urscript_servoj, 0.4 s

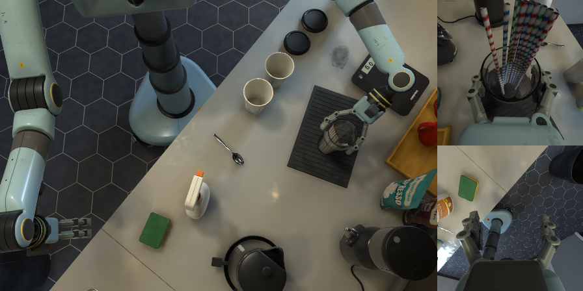R joints 59 0 57 0 -115 0, 630 -241 239, 0 0 -100, 0 -100 0, 104. L joints 7 55 66 -67 73 -87, 467 497 140, 47 -68 -55, -82 -58 1, 85. Torso joints 573. Camera 674 133 1120, -23 3 -97, 13 99 0
servoj([1.0237, 0.0003, 0.9944, 0.0009, -2.0106, 0.0001]) # right
rq_move(0) # right
servoj([0.1145, 0.9681, 1.1516, -1.1736, 1.2798, -1.5197]) # left
rq_move(47) # left
set_torso([0.573])

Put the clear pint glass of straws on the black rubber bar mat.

servoj([1.0228, 0.0004, 0.9960, 0.0003, -2.0108, -0.0003]) # right
servoj([0.0160, 1.0337, 1.1006, -1.0467, 1.3133, -1.6601]) # left
rq_move(72) # left
